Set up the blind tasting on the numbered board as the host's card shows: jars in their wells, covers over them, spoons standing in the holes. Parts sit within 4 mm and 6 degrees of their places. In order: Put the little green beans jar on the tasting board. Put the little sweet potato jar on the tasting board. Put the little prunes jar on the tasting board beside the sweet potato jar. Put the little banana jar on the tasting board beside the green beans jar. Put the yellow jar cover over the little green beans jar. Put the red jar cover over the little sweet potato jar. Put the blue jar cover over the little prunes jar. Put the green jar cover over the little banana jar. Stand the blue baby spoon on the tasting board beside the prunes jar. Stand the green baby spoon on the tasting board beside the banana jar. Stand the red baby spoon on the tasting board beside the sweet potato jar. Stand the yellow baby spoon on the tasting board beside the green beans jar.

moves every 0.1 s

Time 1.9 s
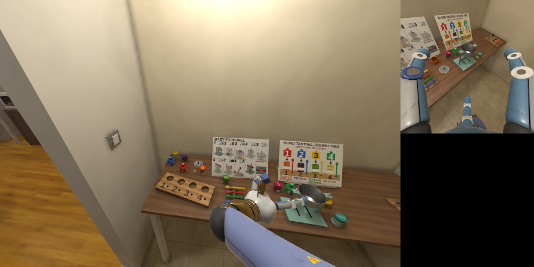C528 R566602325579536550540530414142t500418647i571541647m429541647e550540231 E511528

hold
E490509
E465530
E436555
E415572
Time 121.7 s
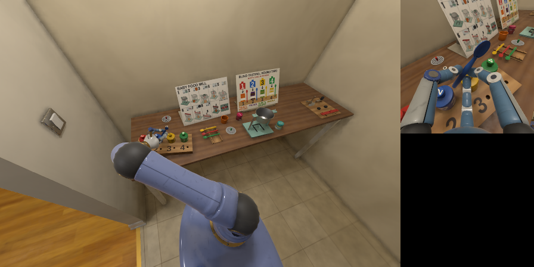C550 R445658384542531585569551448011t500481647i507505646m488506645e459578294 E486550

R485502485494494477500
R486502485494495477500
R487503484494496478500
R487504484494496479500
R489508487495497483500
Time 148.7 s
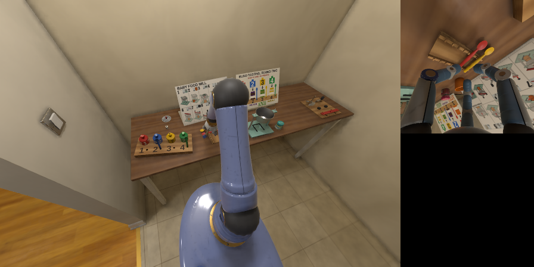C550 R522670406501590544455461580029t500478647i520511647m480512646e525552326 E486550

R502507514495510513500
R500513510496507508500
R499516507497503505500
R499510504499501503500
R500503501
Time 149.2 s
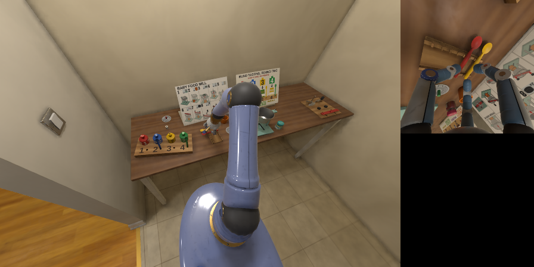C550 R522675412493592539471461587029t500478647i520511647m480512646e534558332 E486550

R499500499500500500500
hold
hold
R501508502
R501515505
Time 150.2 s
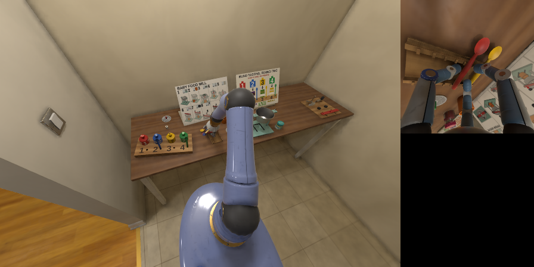C550 R522687416493592538471461587029t500478647i520511647m480512646e534567340 E486550

hold
hold
R499500500
Rt500503500i497499500m502499500
Rt500505500i495498500m504498500
Rt500505500
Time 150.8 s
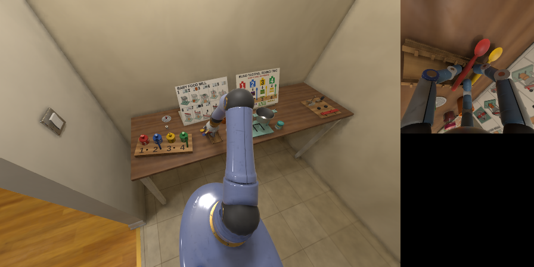C550 R522687416493592539471461587025t500480647i518510647m482511646e534567340 E486550

Rt500505500i495497500m504498500
Rt500505500i495497500m504497500
Rt500506500i495497500m504497500
Rt500500499i499499499m504497500
Rm505497500
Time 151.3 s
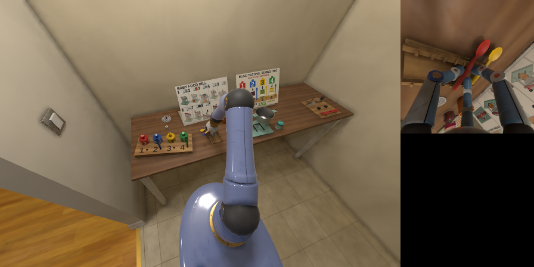C550 R522687416493592539471461587017t500485648i513509648m486509647e534567340 E486550

Rm506496499
Rm506496499
Rm506495499
Rt500503499i497497499m503497498
Rt500504499i495496498m504496497
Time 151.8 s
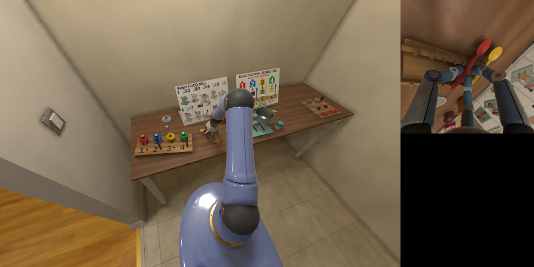C550 R522687416493592539471461587014t500483647i513509647m491507648e534567340 E486550

hold
Rt500504498i497497498
Rm502497498
Rm502496498
hold
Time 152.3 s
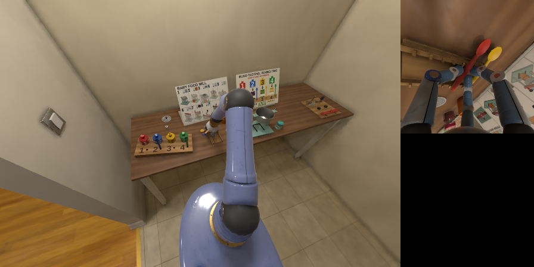C550 R522687416493592539471461587012t500483646i511508646m491507647e534567340 E486550

R500495500i499497499
R500485500
R495479498501497499500
R485478494502493497500
R477480492504488494500
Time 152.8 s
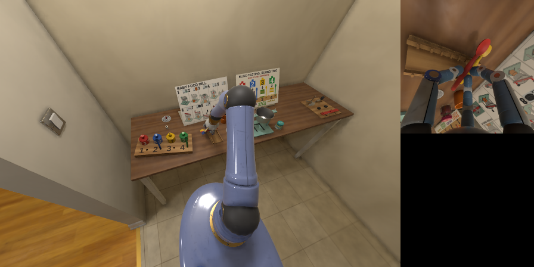C550 R519679415493591540466460585012t500483646i511507646m491507647e532562336 E486550

R475483492506483490500i500498500m501495499
R476486494507480488500
R478488495508479488500
R479489495508480488500
R480489495507481487500
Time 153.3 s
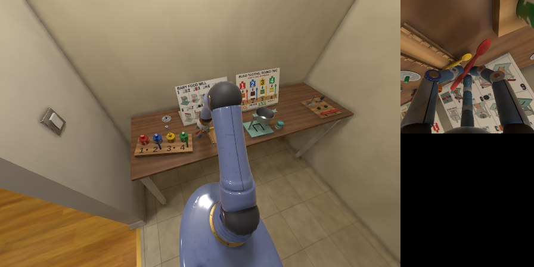C550 R506671412495586550430461560012t500483647i511507646m491506647e517555328 E486550

R479488496507480486500
R479489497507480485500
R479489497507481485500
R478489497507482485500
R479489497507483484500
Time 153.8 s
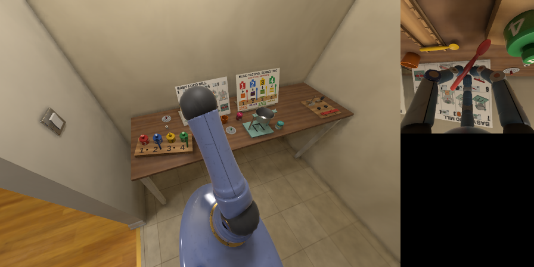C550 R494665410497580560405479524012t500483647i511507646m491506647e499554319 E486550

R478489498507482483500
R478489498507483483500
R479490498507483483500
R478490498506483482500
R477491499506484482500
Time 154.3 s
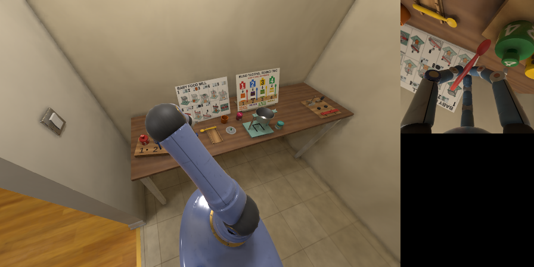C550 R482659409500573569401511489012t500483647i511507646m491506647e480558306 E486550

R477492499506485482500
R477492499506485481500
R477493499506485481500
R477495498506485481500
R476496498506486480500
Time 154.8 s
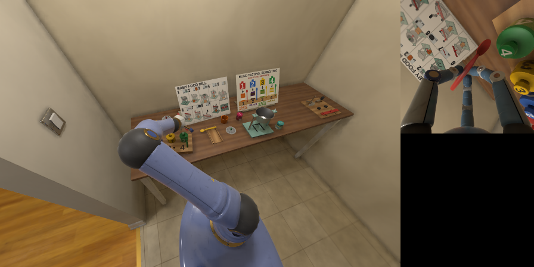C550 R469655408503564577419546465012t500483647i511507646m491506647e466567294 E486550

R475497498506487480500
R476498498506487480500
R476498497505487480500
R476498496505487479500
R476499496505488478500
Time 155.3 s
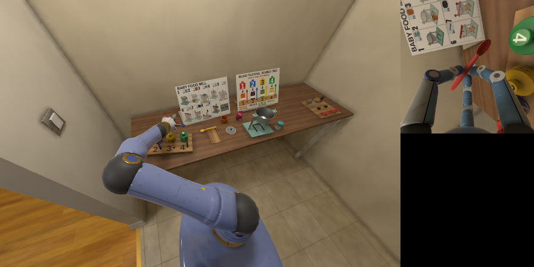C550 R455654406506554584454576454012t500483647i511507646m491506647e456579283 E486550

R476500495505489478500
R477500494505489479500
R477500492505489478500
R477500491504490478500
R477501490504491477500e495511492
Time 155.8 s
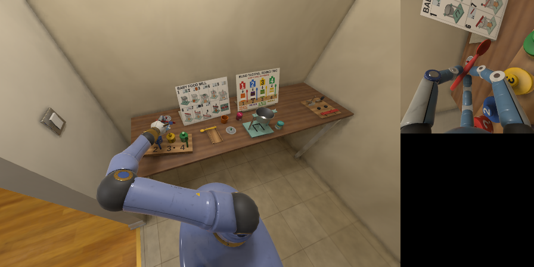C550 R443653403508544589495590456012t500483647i511507646m491506647e453586277 E486550

R479501489504492477500
R479502488504492477500
R480502487503492477500
R481503485503492477500
R482503484503493476500
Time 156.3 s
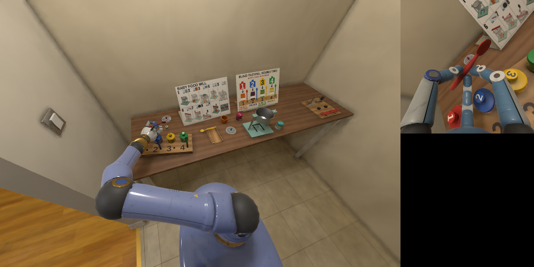C550 R431654395511532594546582466012t500483647i511507646m491506647e451591273 E486550

R482503483504494476500
R484504482503495476500
R485504481503495476500
R485505480503495476500
R486505481503496476500
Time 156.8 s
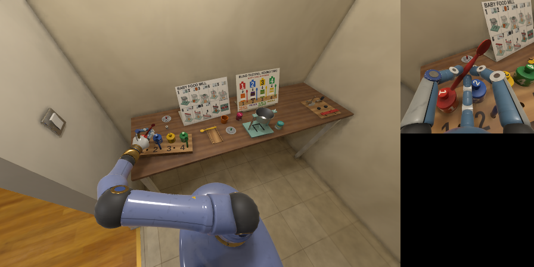C550 R422656385513520597581554478012t500483647i511507646m491506647e450596269 E486550

R487506481503497475500
R488507479502498475500e497515493
R489508478502498476500e498515490
R490511479502498478500
R492515483502499482500
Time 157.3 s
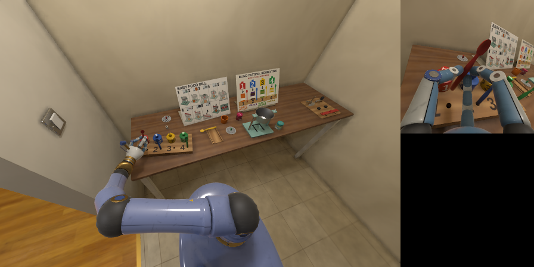C550 R415660374515509598598512484012t500483647i511507646m491506647e448603266 E486550

R494518488501500488500
R497519494501500493500
R500514499
R501506501
hold
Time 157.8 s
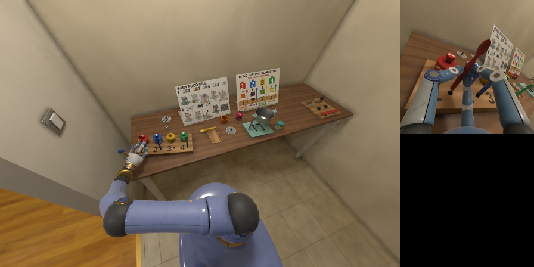C550 R414668370516505599599500484012t500483647i511507646m491506647e448611266 E486550

R500500500
hold
R499500500500501500500
R499500500500505499500
R498501500500509498500
R497502500500512498500
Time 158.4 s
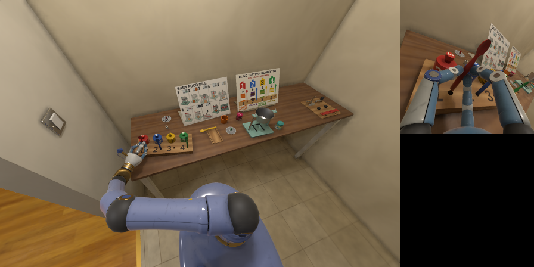C550 R413668370523505597597499477012t500483647i511507646m491506647e447613270 E486550

R497503500500514498500
R498503500500513498500
R499502501500510499500
R499501500500507499500
R500501500501504499500
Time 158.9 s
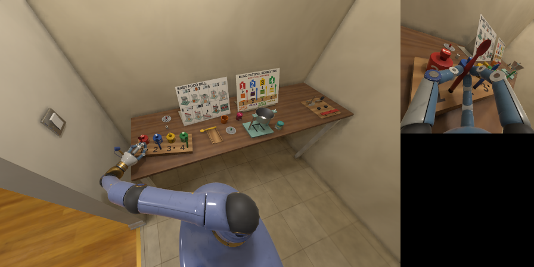C550 R413669370543505590590496458012t500483647i511507646m491506647e449627283 E486550

hold
hold
R500499500500500500500
hold
hold
R500501500
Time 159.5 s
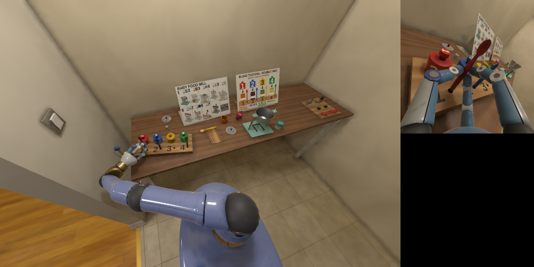C550 R413669370545504589589496455012t500483647i511507646m491506647e450629284 E486550

R501503501
R501505501
R500505500
R500505500
R501506500
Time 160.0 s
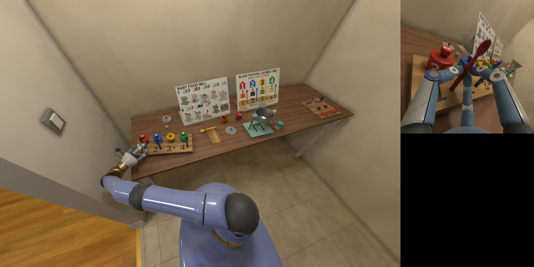C550 R413672370545504589589496455012t500483647i511507646m491506647e451632285 E486550

R501506500
R500505500
R500505500
R500506501
R500505501
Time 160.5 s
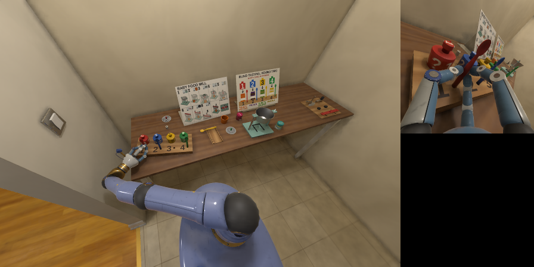C550 R413675370545504589589496455012t500483647i511507646m491506647e452636287 E486550

R500505500
R500505499
R501504500
hold
hold
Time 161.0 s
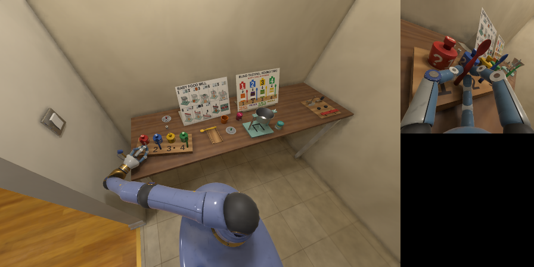C550 R413677370545504589589496455012t500483647i511507646m491506647e454640289 E486550

Rm501497498
Rt500502500i500499500m500499500
R499499500t500499500i501500500m499500500
Rt500499500i501501500m499500500
Rt500498499i502501500m498501500
Rt500498500i503502500m497501500
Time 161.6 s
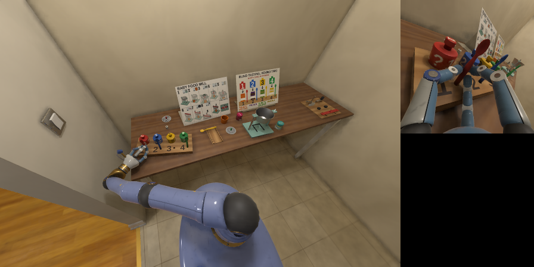C550 R413677370545504589589496455015t500481647i512508646m490507647e454641289 E486550

Rt500497500i504502500m496502500
Rt500498500m496502500
Rt500501500i503501500m495503500
Rm495502500
Rm495502500
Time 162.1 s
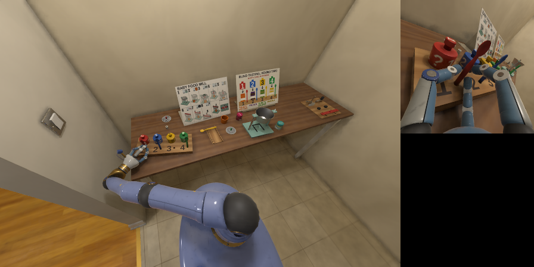C550 R413677370545504589589496455022t500480647i516510646m486509646e454640289 E486550

R501499500m494502501
R501498500m494502501
R500497499m494502501
R499498499
R499498499
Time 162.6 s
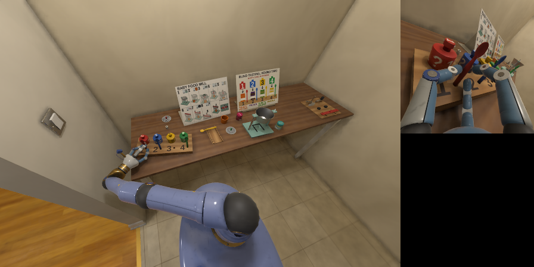C550 R413676370545504589589496455026t500480647i517510646m480511647e453638288 E486550

Rm501499500
Rm502499500
Rm503499500
Rm502499500
hold
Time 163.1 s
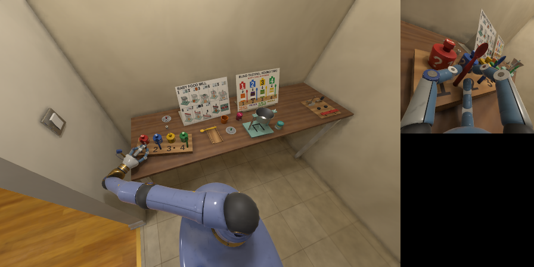C550 R413676370545504589589496455024t500480647i517510646m482510647e453638288 E486550

hold
R497499494
R494496487
R493487485
R493479486
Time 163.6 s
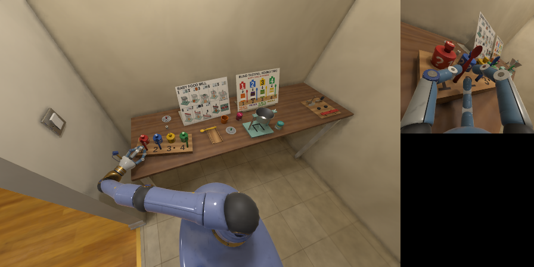C550 R410672365545503589590496456024t500480647i517510646m482510647e452636285 E486550

R496475491
R500476497
R501482499
R500488500
R499493500
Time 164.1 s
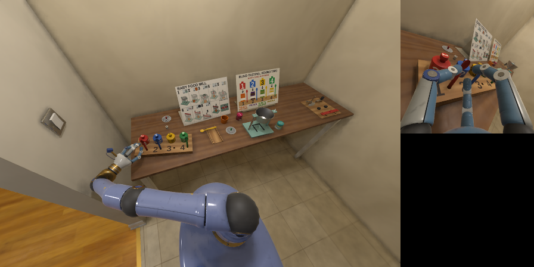C550 R409662363545504589589496455024t500480647i517510646m482510647e449624280 E486550

hold
hold
R501500500
hold
hold
hold
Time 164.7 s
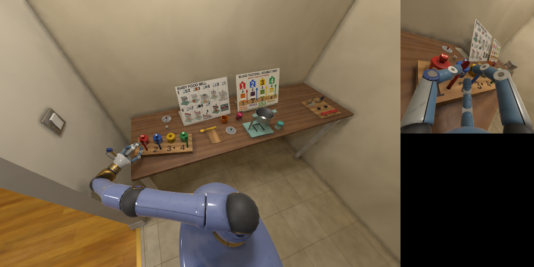C550 R409662363545504589589496455024t500480647i517510646m482510647e448623280 E486550

R502500503500501502500
R507499510500503506500
R514498520500505512500
R521497529500508518500
R529497537501511524500
